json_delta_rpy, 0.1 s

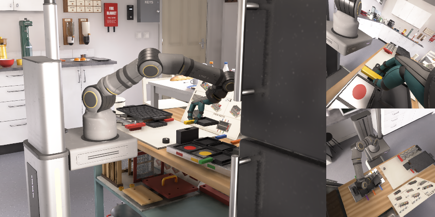R 382 -183 1001, -33 5 -94, -6 100 7, 11, tips 12 27 104, 20 50 105, 6 51 105. Base. Camera -612 -1451 1409, 54 81 -22, 83 -56 0

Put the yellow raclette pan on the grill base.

{"arm": {"position": {"x": -14.5, "y": -18.4, "z": -11.8}, "rotation": {"roll": 0.4, "pitch": -0.2, "yaw": 0.5}, "grip": 0.00}}
